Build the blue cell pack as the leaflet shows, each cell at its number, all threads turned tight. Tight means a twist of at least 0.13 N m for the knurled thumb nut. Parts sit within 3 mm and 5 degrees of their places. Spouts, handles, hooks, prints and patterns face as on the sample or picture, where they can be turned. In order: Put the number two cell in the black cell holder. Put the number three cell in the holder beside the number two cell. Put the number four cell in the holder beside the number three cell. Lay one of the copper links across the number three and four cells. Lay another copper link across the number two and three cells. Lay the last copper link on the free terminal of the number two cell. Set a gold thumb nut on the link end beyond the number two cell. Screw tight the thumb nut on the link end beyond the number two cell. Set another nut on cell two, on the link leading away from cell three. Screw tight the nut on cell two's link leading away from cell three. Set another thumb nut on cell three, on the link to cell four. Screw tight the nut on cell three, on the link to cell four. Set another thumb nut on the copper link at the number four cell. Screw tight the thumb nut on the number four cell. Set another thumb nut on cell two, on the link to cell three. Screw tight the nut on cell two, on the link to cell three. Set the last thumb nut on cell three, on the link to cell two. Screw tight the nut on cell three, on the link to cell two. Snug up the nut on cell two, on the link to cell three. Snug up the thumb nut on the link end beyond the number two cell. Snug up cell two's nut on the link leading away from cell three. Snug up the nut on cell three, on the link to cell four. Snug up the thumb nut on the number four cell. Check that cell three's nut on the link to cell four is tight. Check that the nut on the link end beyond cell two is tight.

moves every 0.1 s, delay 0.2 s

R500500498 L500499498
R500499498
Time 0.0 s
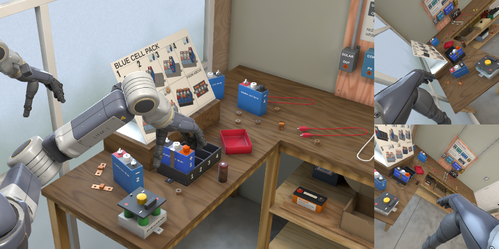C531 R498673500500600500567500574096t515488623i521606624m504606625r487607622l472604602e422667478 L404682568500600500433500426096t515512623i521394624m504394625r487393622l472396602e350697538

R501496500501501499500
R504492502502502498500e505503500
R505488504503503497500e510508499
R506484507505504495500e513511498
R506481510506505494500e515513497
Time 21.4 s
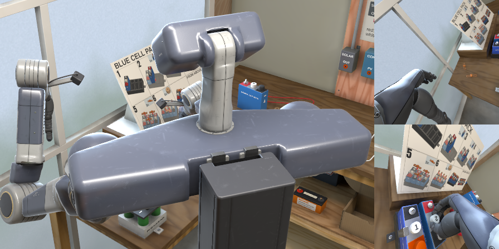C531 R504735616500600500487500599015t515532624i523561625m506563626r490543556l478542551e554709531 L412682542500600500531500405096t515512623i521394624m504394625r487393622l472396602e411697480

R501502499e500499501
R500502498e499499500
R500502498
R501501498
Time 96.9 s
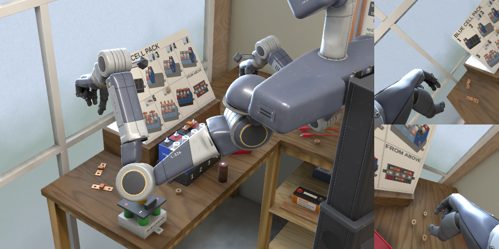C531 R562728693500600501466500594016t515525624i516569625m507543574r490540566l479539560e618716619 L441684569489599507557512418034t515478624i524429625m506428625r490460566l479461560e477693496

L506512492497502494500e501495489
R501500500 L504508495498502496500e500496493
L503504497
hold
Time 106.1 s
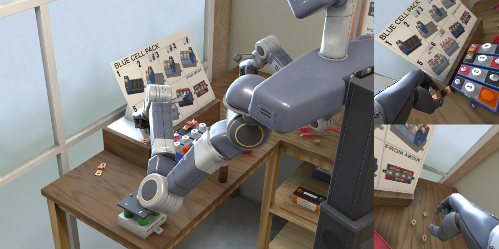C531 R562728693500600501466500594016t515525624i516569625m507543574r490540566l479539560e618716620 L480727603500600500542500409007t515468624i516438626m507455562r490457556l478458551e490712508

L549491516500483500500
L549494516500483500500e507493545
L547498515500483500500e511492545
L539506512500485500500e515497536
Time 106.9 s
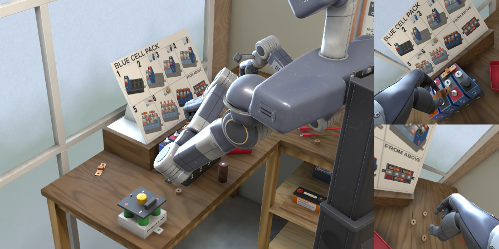C531 R562728694500600500466500594016t515525624i516569625m507543574r490540566l479539560e618716620 L515726615500600500577500437007t516468624i516438626m507455562r490457556l478458551e497711540

hold
hold
hold
hold
L499500500500499500500
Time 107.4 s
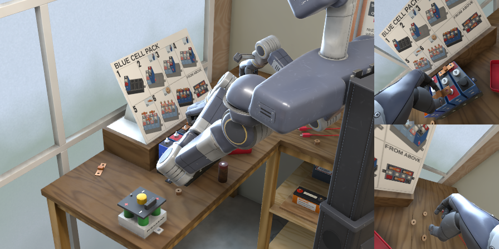C531 R562728694500600501466500594016t515525624i516569625m507543574r490540566l479539560e618716620 L517730615500600500580500440007t516468624i516438626m507455562r490457556l478458551e499712540

L499502500
L499504499501498500500
L499506499
L499506499500499500500
L500507499
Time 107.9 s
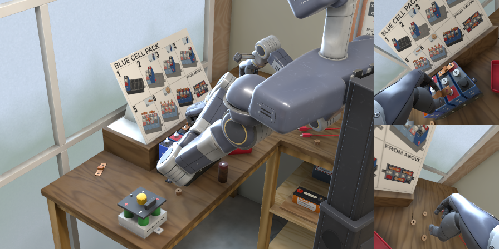C531 R562728694500600500466500594016t515525624i516569625m507543574r490540566l479539560e618716620 L516731615500600500581500441007t516468624i516438626m507455562r490457556l478458551e500713540

L501507499
L501506499
L500504499
L500503499
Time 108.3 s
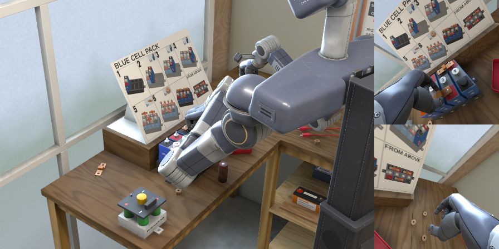C531 R562728694500600501466500594016t515525624i516569625m507543574r490540566l479539560e618716620 L516734616500600500582500442007t516468624i516438626m507455562r490457556l478458551e501714538

hold
L500500498
hold
hold
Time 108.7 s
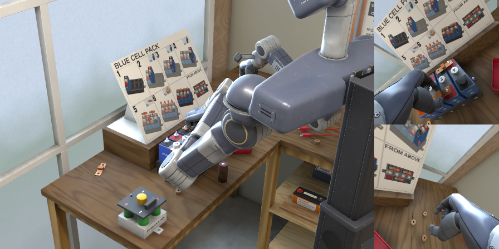C531 R562728693500600501466500594016t515525624i516569625m507543574r490540566l479539560e618716620 L516736616500600500582500442007t516468624i516438626m507455562r490457556l478458551e501714538

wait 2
Lt501494498i501506498
Lt500501500i500501500
Lt500502500i500498500
Lt500503500i500497500
Lt500503500i500496500
Lt500505500i500495500m500501503r500501502l500501501
Lm500501506r501504503l501503503
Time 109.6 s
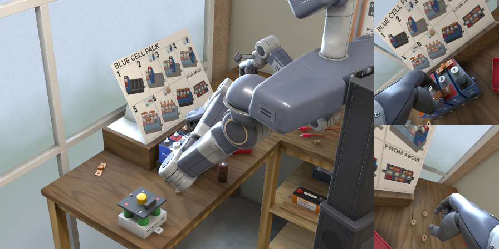C531 R562728694500600500466500594016t515525624i516569625m507543574r490540566l479539560e618716620 L516736615500600500582500442011t516471624i516436626m507455562r490457556l478458551e501715538

Li499498500m499500507r500501505l500501504
Lm500500506r500501504l500501503
Lm500500503r500500507l501501506
Lm500500502r500501505
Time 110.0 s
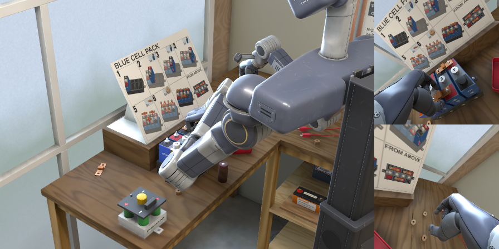C531 R562728694500600501466500594016t515525624i516569625m507543574r490540566l479539560e618716620 L516736615500600500582500442017t515475624i515431626m506456568r490459559l478460554e501715537

Lm500500502r500500504
L500498499r500500502
L500495499m500500502
L500490499m500500502
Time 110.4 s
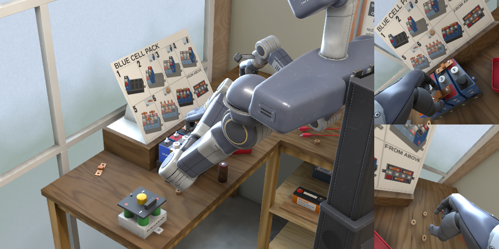C531 R562728694500600501466500594016t515525624i516569625m507543574r490540566l479539560e618716620 L516736615500600500582500442017t515475624i515431626m507456571r490460565l479461559e501715537

L501486499
L496481498m500500502
L487476495501499499500e489490502
L473479491502497498500
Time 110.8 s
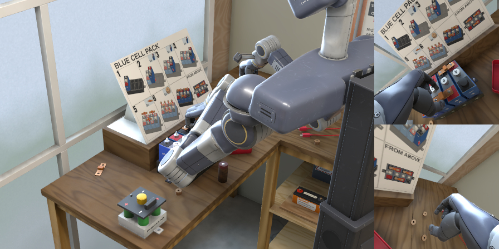C531 R562728694500600501466500594016t515525624i516569625m507543574r490540566l479539560e618716620 L516731615500600500582500442017t515475624i515431626m507456573r490460566l479461559e500713539

L458489487504495497500
L449500484505494497500
L447506483505493497500e494509463
L447509486506493497500e497508466
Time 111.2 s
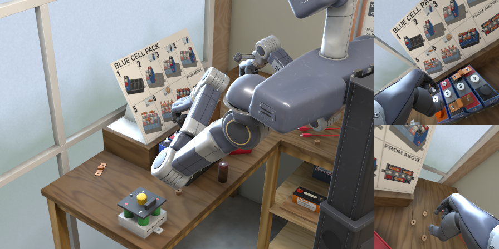C531 R562728694500600500466500594016t515525624i516569625m507543574r490540566l479539560e618716620 L502724612503600504585500447017t515475624i515431626m507456574r490460566l479461559e496712535

L447511489506493497500e500507471
L447512492506493497500e500505478
L446512496506492498500e499502485
L446511500506492498500e497499491
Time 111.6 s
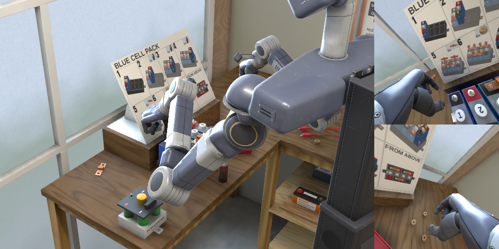C531 R562728693500600501466499594016t515525624i516569625m507543574r490540566l479539560e618716620 L479729607507599513590499456017t515475624i515431626m507456574r490460566l479461559e495716520

L447511503507493498500e494495497
L448512506507493498500
L449513508507492498500
L452519510507492499500
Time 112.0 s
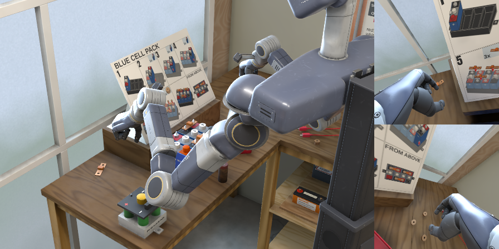C531 R562728693500600501466500594016t515525624i516569625m507543574r490540566l479539560e618716620 L455734608509597523594499466017t515475624i515431626m507456574r490460566l479461559e493715515

L456527510507493499500
L466533507506494499500
L479535504505494500500
L491531503504495500500
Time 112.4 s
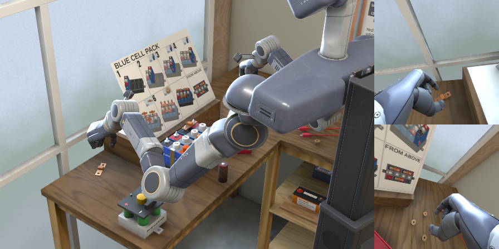C531 R562728693500600501466499594016t515525624i516569625m507543574r490540566l479539560e618716620 L435744612509594533597499476017t515475624i515431626m507456574r490460566l479461559e491713518

L498523502503496500500e503502502
L501513501502498500500e501501500
L501505499
hold
